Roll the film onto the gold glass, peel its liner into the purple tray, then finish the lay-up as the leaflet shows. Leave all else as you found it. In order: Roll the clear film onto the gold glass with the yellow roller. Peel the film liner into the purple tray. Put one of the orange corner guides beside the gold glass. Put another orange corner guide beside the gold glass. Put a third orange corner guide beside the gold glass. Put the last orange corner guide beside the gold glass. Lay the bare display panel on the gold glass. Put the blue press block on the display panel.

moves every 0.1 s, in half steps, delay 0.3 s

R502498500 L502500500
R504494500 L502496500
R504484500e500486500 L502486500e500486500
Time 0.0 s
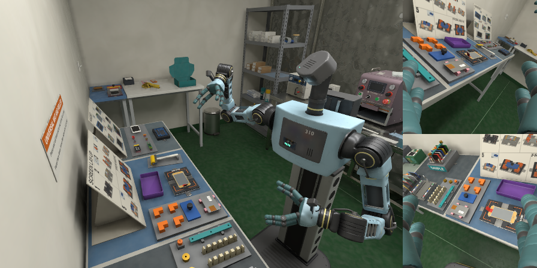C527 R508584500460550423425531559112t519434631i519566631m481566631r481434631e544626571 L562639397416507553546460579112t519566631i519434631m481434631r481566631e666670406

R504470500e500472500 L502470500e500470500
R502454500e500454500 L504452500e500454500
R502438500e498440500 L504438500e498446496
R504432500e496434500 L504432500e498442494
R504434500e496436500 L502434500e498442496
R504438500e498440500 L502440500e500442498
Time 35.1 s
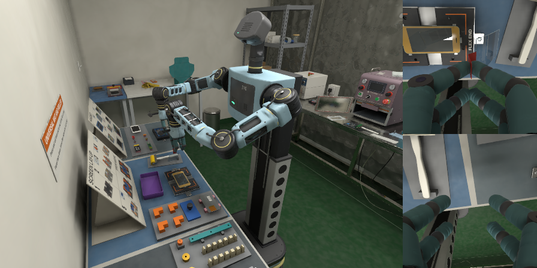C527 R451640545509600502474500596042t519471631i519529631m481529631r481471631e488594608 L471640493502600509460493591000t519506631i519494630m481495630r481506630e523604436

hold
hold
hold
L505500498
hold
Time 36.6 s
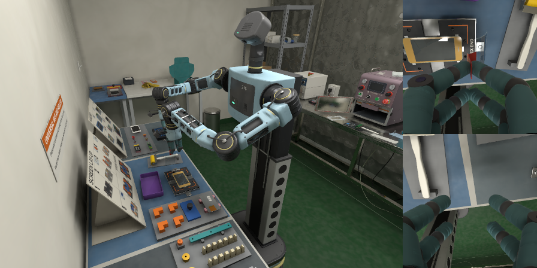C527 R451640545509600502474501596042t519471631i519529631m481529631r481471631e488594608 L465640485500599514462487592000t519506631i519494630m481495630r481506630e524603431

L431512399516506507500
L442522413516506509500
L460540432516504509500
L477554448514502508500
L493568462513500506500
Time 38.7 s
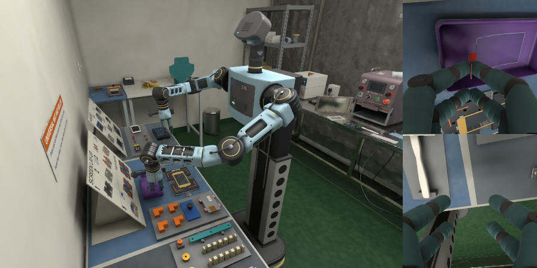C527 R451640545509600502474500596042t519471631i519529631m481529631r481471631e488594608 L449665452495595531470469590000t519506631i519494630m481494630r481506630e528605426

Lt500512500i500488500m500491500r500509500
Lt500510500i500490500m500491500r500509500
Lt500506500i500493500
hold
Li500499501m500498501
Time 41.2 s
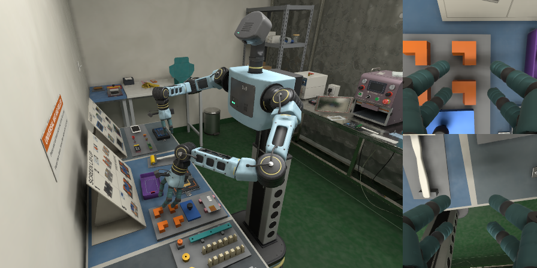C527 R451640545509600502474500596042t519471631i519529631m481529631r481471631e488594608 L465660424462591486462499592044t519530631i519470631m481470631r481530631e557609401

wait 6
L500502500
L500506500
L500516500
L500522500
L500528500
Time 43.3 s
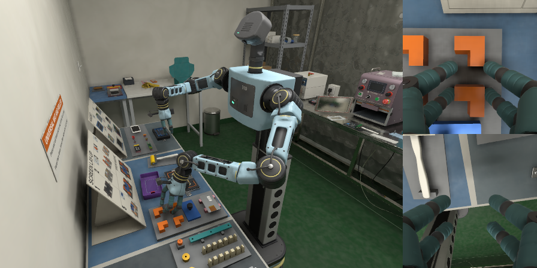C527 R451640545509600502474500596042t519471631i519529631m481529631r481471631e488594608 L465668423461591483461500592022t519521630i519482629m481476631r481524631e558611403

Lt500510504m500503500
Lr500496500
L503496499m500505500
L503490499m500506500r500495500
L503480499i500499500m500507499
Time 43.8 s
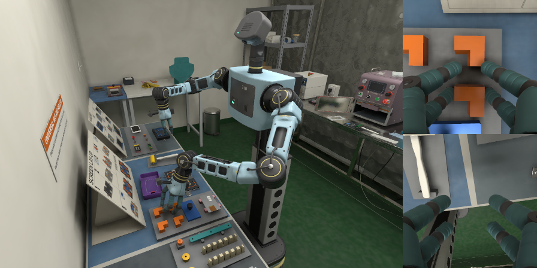C527 R451640545509600502474500596042t519471631i519529631m481529631r481471631e488594608 L465668423461591483461500592023t519521630i519481630m481475631r481525631e558611403

L502472501r500494499
L501462507501504503500m500507498e496484489
L504458517501510503500m500507498r500492498
L507458538500524500500m500508498
L512464562500540500500r500491498
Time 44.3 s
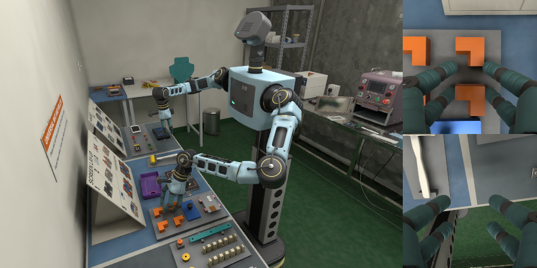C527 R451640545509600502474500596042t519471631i519529631m481529631r481471631e488594608 L466665423461591483461500592027t519522631i519478631m481476632r481525632e558610402

L513472593500560500500m500508498
L516482618500576500500m500509498r500490497
L517488634500586500500
L518494643500592500500m500510497r500489497e469500515
L519496646500594500500e461500520
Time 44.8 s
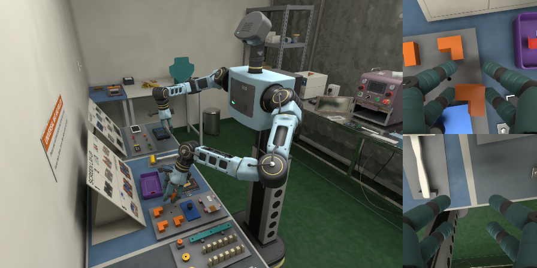C527 R451640545509600502474500596042t519471631i519529631m481529631r481471631e488594608 L466658431458590491479500598027t519522631i519478631m481476632r481525632e557608400

L519498646500594500500r500489497e453500527
L519500646500594500500m500511497e447502536
L519502646503594499500r500488496e439502543
L518508643503590499500m500512496
L515514634503584499500r500487496
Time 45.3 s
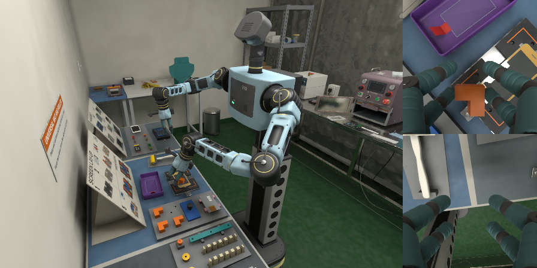C527 R451640545509600502474500596042t519471631i519529631m481529631r481471631e488594608 L469657459460591515538501592028t519522631i519478631m481476632r481524632e552608404

L514520611500572500500
L510524585500556500500m500513496
L509522554502536501500r500486496
L507518529502520501500m500514496
L503512512
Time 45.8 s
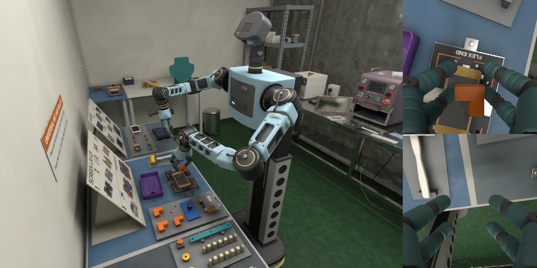C527 R451640545509600502474500596042t519471631i519529631m481529631r481471631e488594608 L473660489478591536586500551028t519522631i519478631m481476631r481524631e538610416

L503506503r500485495
Lm500515496
hold
Lr500484495
Lm500516495
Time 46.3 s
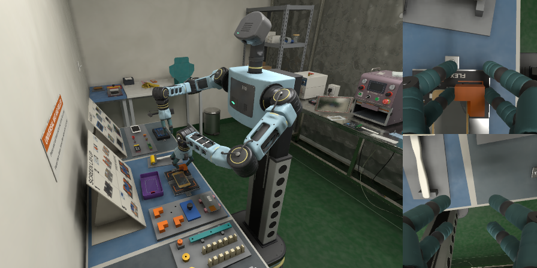C527 R451640545509600502474500596042t519471631i519529631m481529631r481471631e488594608 L473663494483591539591500540028t519522631i519478631m481476631r481524631e537611418

Lm500517495
hold
Lr500483495
L503498497m500518495
hold
Lm500519495r500482495
hold
Lm500519494
Lm500519494r500481494
hold
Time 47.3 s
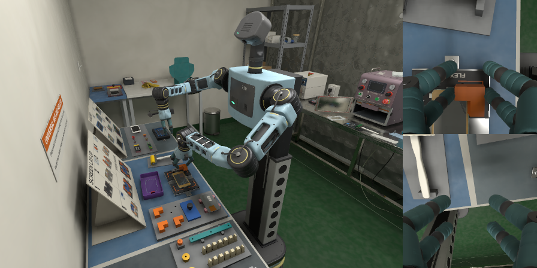C527 R451640545509600502474500596042t519471631i519529631m481529631r481471631e488594608 L474663494483591539591500540028t519522631i519478631m481476632r481524631e537611418

L502500501m500520493r500480494
L502506501498500499500
L502512501496500498500
L502518501r500479493
L503520499496498498500m500521493
L503518499
L503514499m500521492r500478493
L503508499500500500500
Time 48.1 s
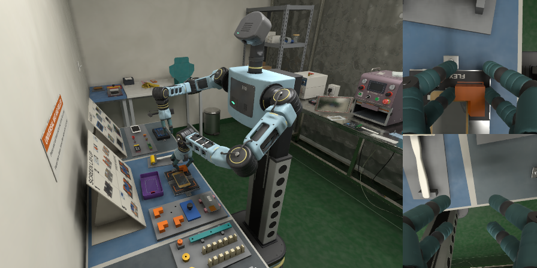C527 R451640545509600502474500596042t519471631i519529631m481529631r481471631e488594608 L473665494483591537591500540028t519522631i519478631m481476632r481524632e536611419

Lr500478492
Lm500522492r500477492
hold
hold
Lt500512500i500487500m500510495r500489495
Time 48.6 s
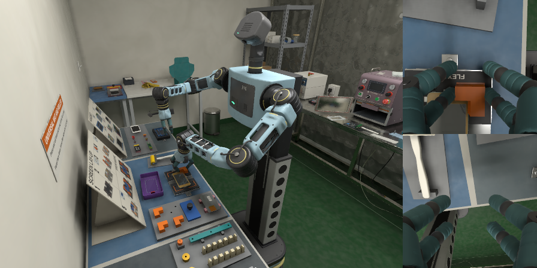C527 R451640545509600502474500596042t519471631i519529631m481529631r481471631e488594608 L473667494484592537591500541028t519522631i519478631m481477631r481524632e537612420

Lt500517500i500483500m500503496r500496496
Li500485500m500501497r500498497
L503498499m500499498r500501498
Lm500497499r500503499
Lm500494500r500505500
Lm500492501r500508501
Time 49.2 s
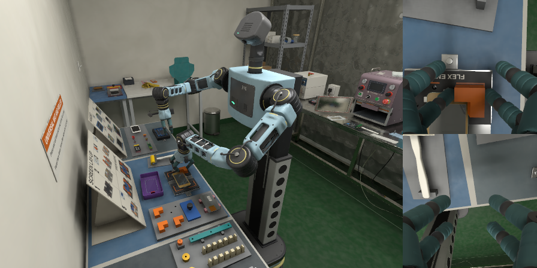C527 R451640545509600502474500596042t519471631i519529631m481529631r481471631e488594608 L473667494484592537591500541059t519538631i519463631m481474629r481525629e537612420

Lm500490502r500510502
Lm500492502r500509502
hold
L503496499
L503492499
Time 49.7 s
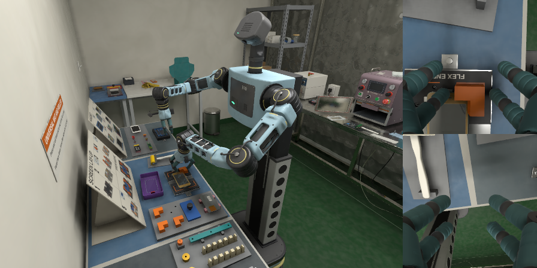C527 R451640545509600502474500596042t519471631i519529631m481529631r481471631e488594608 L473667494484592537591500541061t519539631i519462631m481466630r481534630e537612420

L503486499m500499500r500501500
L502478496
L499468487
L494462469
L487462444t500495500i500505500m500505500r500495500
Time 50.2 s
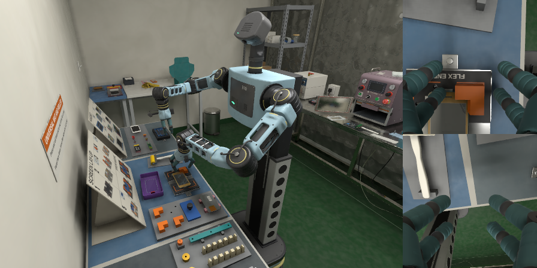C527 R451640545509600502474500596042t519471631i519529631m481529631r481471631e488594608 L473665494483592537591500541061t519539631i519462631m481462631r481538631e536611419

L481466419e511472459
L476474395t500495500i500505500m500505500r500495500e518470453
L470480380502502501500t500495500i500505500m500505500r500495500
L468488370t500494500i500509499m500509499r500491499
L466492365t500497500i500503500m500503500r500497500
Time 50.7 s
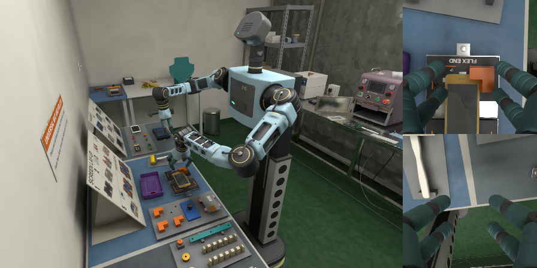C527 R451640545509600502474501596042t519471631i519529631m481529631r481471631e488594608 L471659485483592537591500541053t519535631i519465631m481465631r481535631e537608415

L466496365t500492499i500512498m500512498r500488498
L466496365t500501500i500498500m500498500r500502500
L466498365502502501500
L467500363
L469502368
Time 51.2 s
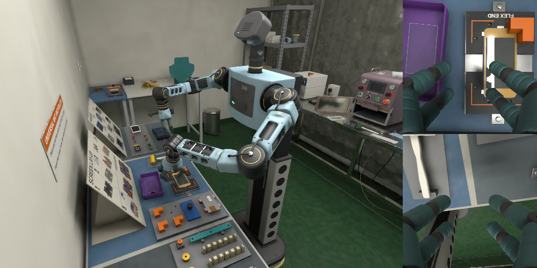C527 R451640545509600502474500596042t519471631i519529631m481529631r481471631e488594608 L464657460484591538592500540037t519527630i519474630m481474630r481526630e542604407

L470504375
L475508393
L481514415499500502500
L486516442
L494516464
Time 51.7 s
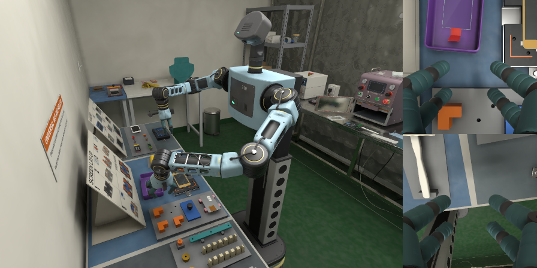C527 R451640545509600502474500596042t519471631i519529631m481529631r481471631e488594608 L457658432484591539592499539045t519530631i519470631m481470631r481530631e542600405

L498512484
hold
hold
hold
hold
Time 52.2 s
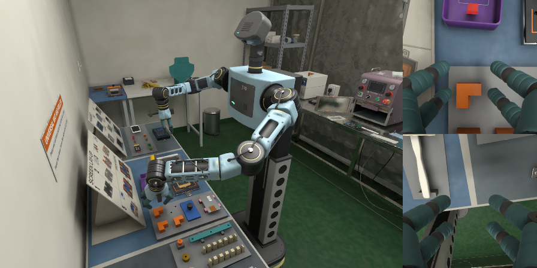C527 R451640545509600502474500596042t519471631i519529631m481529631r481471631e488594608 L454661424484590539592500539045t519531631i519470631m481470631r481530631e540600406

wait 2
L503502499
L503508499
L503516499
L503522499
L503526499
L502528501t500495500i500505500m500504500r500495500
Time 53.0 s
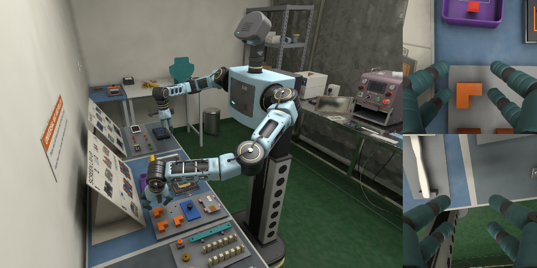C527 R451640545509600502474500596042t519471631i519529631m481529631r481471631e488594608 L454662424484591539592500539045t519531631i519470631m481470631r481530631e540600406

L502524501
L502518501m500504500
Lt500495500i500505500m500504500r500495500
Li500504500m500504500r500496500
Lt500499500i500501500m500501500r500499500
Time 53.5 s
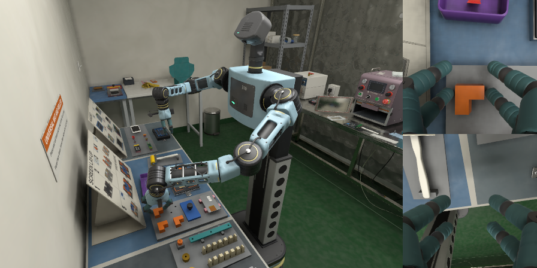C527 R451640545509600502474500596042t519471631i519529631m481529631r481471631e488594608 L454667424484591539592500539036t519526631i519473631m481473631r481526631e538602409

Lt500497499i500507498m500508498r500492498
Lt500491497i500515495m500517495r500483495
Lt500486495i500522491m500525491r500475491
Lt500489496i500517493m500523492r500477491
Lt500507503i500490504m500502501r500498500
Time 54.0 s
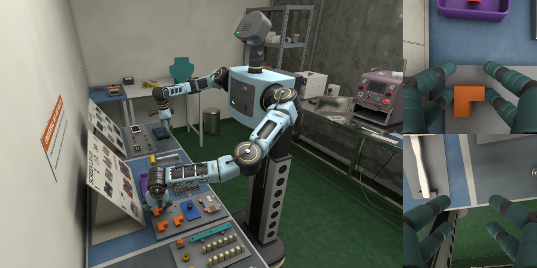C527 R451640545509600502474500596042t519471631i519529631m481529631r481471631e488594608 L454668424484591539592500539023t519520630i519481629m481475631r481524631e538602409

Lm500503501
L503496499
L503490499m500505500
L503482499r500496500
L504472502m500506499r500495500e500486489
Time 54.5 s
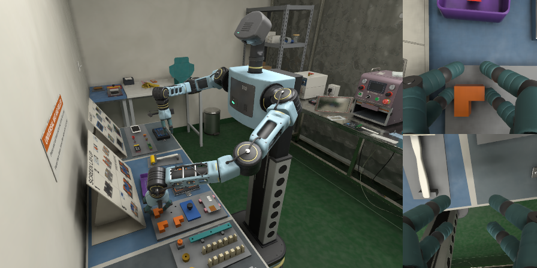C527 R451640545509600502474500596042t519471631i519529631m481529631r481471631e488594608 L454668424483591539592500539021t519520631i519483630m481475632r481525631e538602409

L505464502500498500500r500494500
L508458508500492500500m500507498
L512458518500476500500r500493499
L516464529500460500500r500492498
L523472543500440500500m500507498
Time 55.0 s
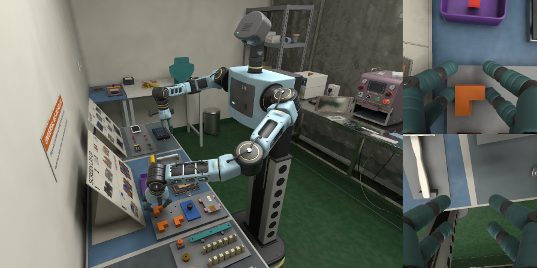C527 R451640545509600502474500596042t519471631i519529631m481529631r481471631e488594608 L454664424483591539592500540027t519522631i519479631m481475632r481525632e539600407

L528480556500424500500m500508498r500491497
L532486567502414501500r500491497
L534490572502408501500m500509497r500491497
L534494572504404502500r500490497
L533496574503404503500m500510497e507522510
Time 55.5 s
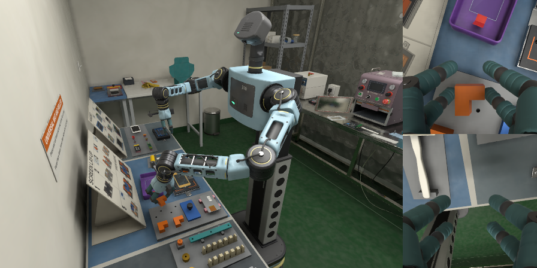C527 R451640545509600502474500596042t519471631i519529631m481529631r481471631e488594608 L458658432470591528569501573027t519522631i519479631m481476632r481524632e549601400

L531500573501402503500r500489497e492528523
L531504573502404501500m500511497e477536538
L528508569502406501500e467542551
L526514564501412503500m500512497r500488497
L522518554501426503500
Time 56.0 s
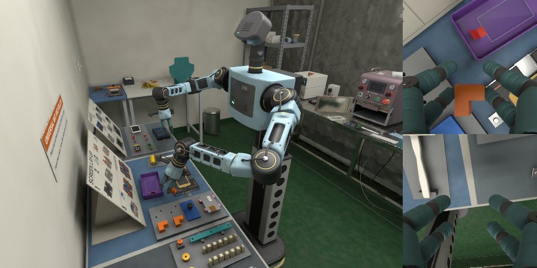C527 R451640545509600502474500596042t519471631i519529631m481529631r481471631e488594608 L463657444459591507518501598027t519522631i519479631m481476631r481524631e552604400

L519522541499442502500r500488496e479544557
L513522525500462500500m500513496r500487496e491538546
L510518513e500530535
L507512505m500514496r500487496
Lr500486496
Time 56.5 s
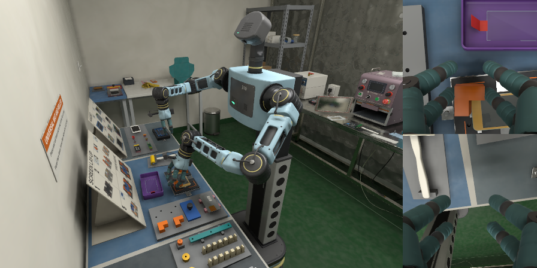C527 R451640545509600502474500596042t519471631i519529631m481529631r481471631e488594608 L468661455460591485466500594027t519522631i519479631m481476631r481524631e547613411

Lm500515496
hold
Lr500485496
Lm500516495
hold
L500502500500498500500m500517495r500484495
L498508499501498498500
L498514499m500517495
L500520500r500483495
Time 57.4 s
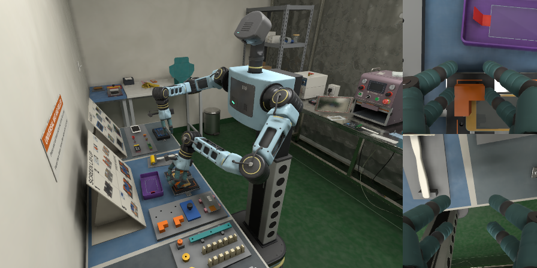C527 R451640545509600502474500596042t519471631i519529631m481529631r481471631e488594608 L468663456461591483461500592027t519522631i519479631m481476631r481524631e547617415

L501520498501500498500m500518495
L503518499
Lr500482495
Lm500519494
hold
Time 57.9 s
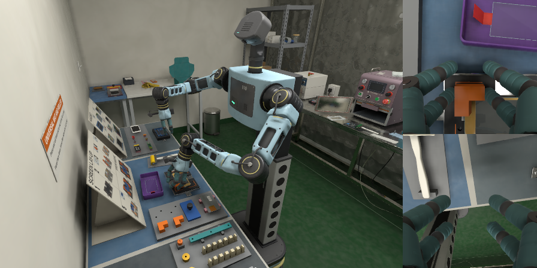C527 R451640545509600502474500596042t519471631i519529631m481529631r481471631e488594608 L468666456463591483460501592027t519522631i519479631m481476631r481524631e547617416

Lm500520494
Lr500481494
Lm500520493
Lt500506500i500493500m500515495r500487495
Lt500516500i500483500m500503497r500499497
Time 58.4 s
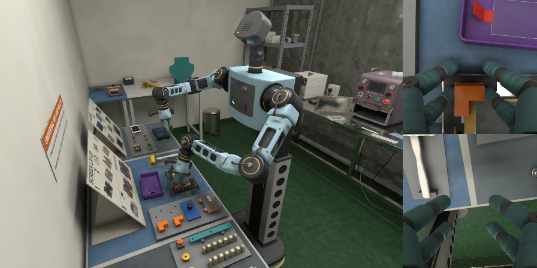C527 R451640545509600502474500596042t519471631i519529631m481529631r481471631e488594608 L468667456463591483460501592027t519522631i519479631m481476631r481524632e547618416

Lm500500498r500501498
Lm500497498r500504498
Lm500495499r500505499
Lt500502500m500494500r500507500
Lt500501500m500490501r500510501
Lm500491502r500509502
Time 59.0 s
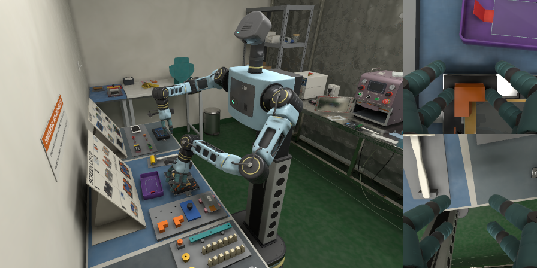C527 R451640545509600502474500596042t519471631i519529631m481529631r481471631e488594608 L468667456463591483460501592058t519537631i519463631m481474630r481527630e547618416

Lm500493501
hold
Lm500498500
L503494499
L503488499m500499500
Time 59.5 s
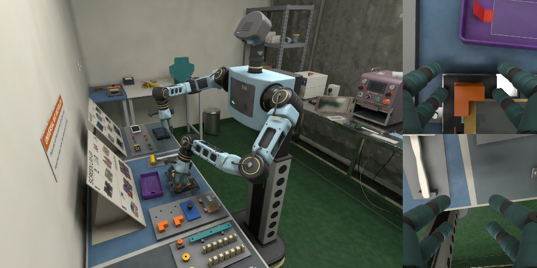C527 R451640545509600502474500596042t519471631i519529631m481529631r481471631e488594608 L468667456463591483460501592060t519538631i519462631m481463631r481538631e547618416

L502478496
L500470489
L497462468
L494458445t500495500i500505500m500505500r500495500
L490462415e516470454
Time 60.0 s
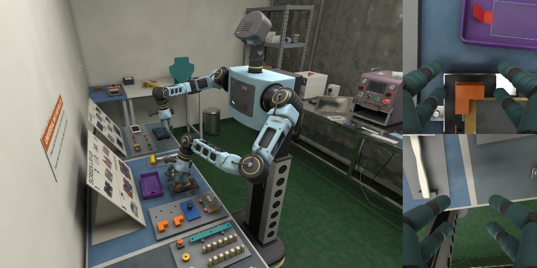C527 R451640545509600502474500596042t519471631i519529631m481529631r481471631e488594608 L468665456463591483460501592060t519538631i519462631m481462631r481538631e547617416

L486470389499500502500t500495500i500505500m500505500r500495500e524466445
L483480370t500495500i500505500m500505500r500495500
L482486359t500494499i500509499m500509499r500491499
L481492354499502502500t500498500i500503500m500503500r500497500
L479496353
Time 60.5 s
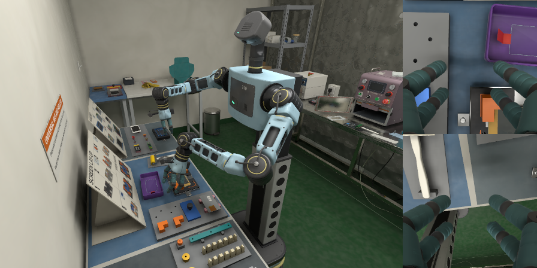C527 R451640545509600502474501596042t519471631i519529631m481529631r481471631e488594608 L465659442463591483460500592051t519533631i519466631m481466631r481534631e549613410

L481500356r500502500
L483504366500500504500e516474474
L486510387i500499500m500499500
L489514410
L495516443
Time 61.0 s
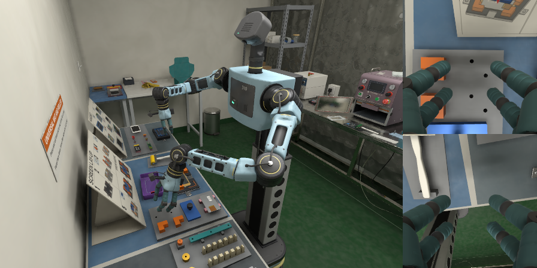C527 R451640545509600502474500596042t519471631i519529631m481529631r481471631e488594608 L461658414462591484461500592044t519531631i519470631m481470631r481530631e555608401

L498514469
L501510487
hold
hold
hold
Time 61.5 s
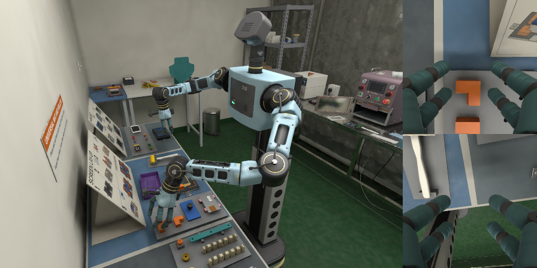C527 R451640545509600502474500596042t519471631i519529631m481529631r481471631e488594608 L459661400461591484461499592045t519531631i519470631m481470631r481531631e557605399

hold
hold
hold
L501498503
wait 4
L503502499
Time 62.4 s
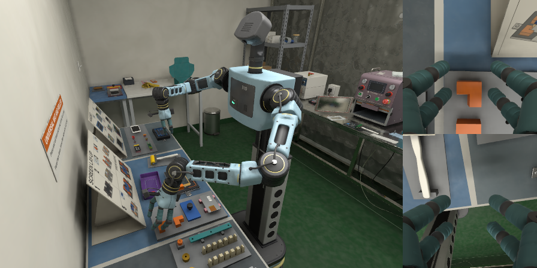C527 R451640545509600502474500596042t519471631i519529631m481529631r481471631e488594608 L459661399461591484461500592045t519531631i519470631m481470631r481531631e556605399

L503508499
L503516499498502499500
L503522499
L503528499
L503528499t500495500i500505500m500505500r500495500
L502524501
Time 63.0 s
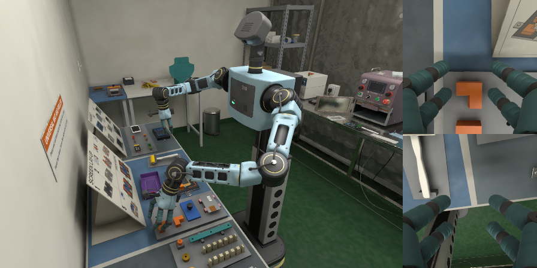C527 R451640545509600502474500596042t519471631i519529631m481529631r481471631e488594608 L459663399461591483461500592045t519531631i519470631m481470631r481531631e556606399

L502516501t500495500r500495500
Lt500495500i500505500m500505500r500495500
L502504501t500497499i500503499m500503499r500497499
Lt500491497i500513496m500513496r500487496
Lt500485495i500522492m500524492r500476492
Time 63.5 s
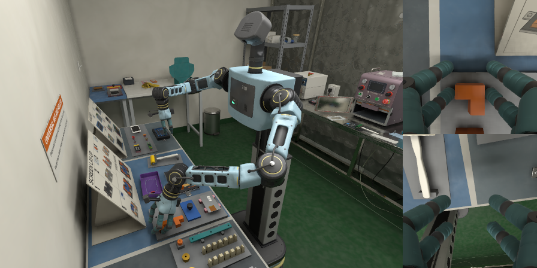C527 R451640545509600502474500596042t519471631i519529631m481529631r481471631e488594608 L459668399461591483461501592035t519526631i519474631m481474631r481526631e556607401

Lt500484494i500524490m500527489r500473489
Lt500492497i500514494m500524491r500476491
Lt500511504i500485506m500502501r500498501
hold
L501498498r500497501
